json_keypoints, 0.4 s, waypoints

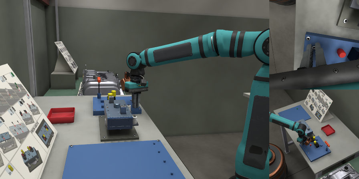R 511 -265 918, 0 0 -100, 78 62 0, 8. Camera 450 753 1241, 7 -97 -23, -100 -8 3
{"arm": {"points": [511.0, -264.7, 1037.9, 500.2, -273.8, 917.9, 522.4, -256.2, 917.9]}}

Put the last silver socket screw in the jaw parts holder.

{"arm": {"points": [510.9, -264.3, 1036.7, 494.3, -278.1, 916.7, 528.3, -251.2, 916.7]}}
